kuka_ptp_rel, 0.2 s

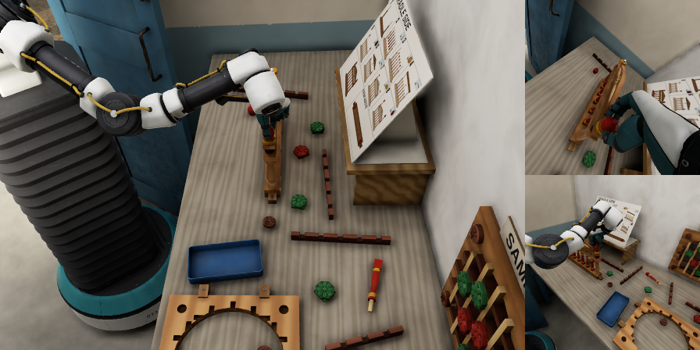R joints 34 55 66 80 -94 -65, 460 -539 245, 1 0 -100, 63 78 0, 25, tips 16 26 124, 24 66 125, 6 65 125, -10 42 56, -22 42 51. Torso joints 448. Base. Camera 13 -1304 1024, 33 60 -73, 84 -54 -6

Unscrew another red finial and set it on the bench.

PTP_REL {A1 11.73, A2 -5.23, A3 -13.82, A4 -9.42, A5 -10.07, A6 -17.30}
GRIP(9.6)
